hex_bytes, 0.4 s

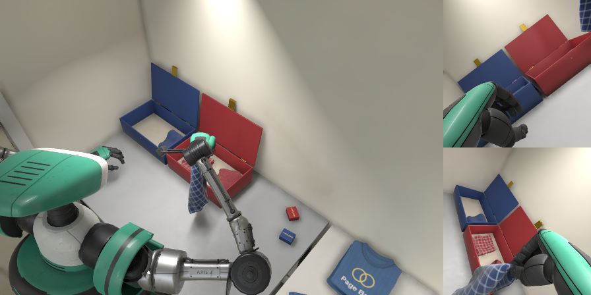R -84 844 760, 0 98 19, 2 -19 98, 0, tips 13 41 125, 17 52 126, 4 48 126, -12 47 122, -27 49 109. L -447 1098 947, 46 84 29, -67 54 -50, 20, tips 15 -29 124, 21 -64 126, 4 -65 125, -13 -65 122, -28 -66 109. Base. Camera 1205, -1 73 69, 100 1 0

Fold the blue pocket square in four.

94C8FD83480380E797FFF800800800800800800800800800800800800800800800800800800800800800C82800800800800800800800800800800800800800800800800800800
